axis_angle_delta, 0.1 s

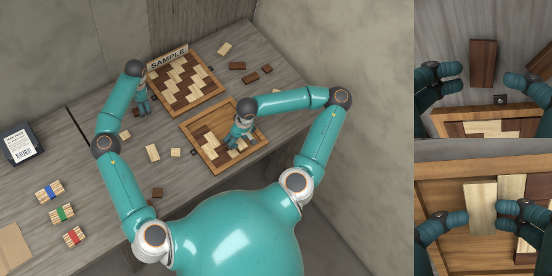R 384 -189 40, 0 0 -100, -21 98 0, 28, tips 0 -24 130, 12 21 131, -12 21 131. L 661 106 33, 0 0 -100, 100 8 0, 44, tips 0 31 130, 12 -30 131, -12 -30 131. Base. Camera -216 254 1423, 42 -22 -88, -37 -93 5

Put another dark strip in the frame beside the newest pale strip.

right position: 0.0 0.0 -0.2; rotation: 0.40 -0.92 -0.02 0.3; gripper: 1.3; thumb: 0.0 0.5 -0.2; index: 0.0 -0.5 -0.2; middle: 0.0 -0.4 -0.2
left position: 0.0 0.0 0.0; rotation: 0.03 -0.86 0.51 0.1; gripper: 4.4; thumb: 0.0 0.0 0.0; index: 0.0 0.0 0.0; middle: 0.0 0.0 0.0
base: 0.0 0.0 0.0
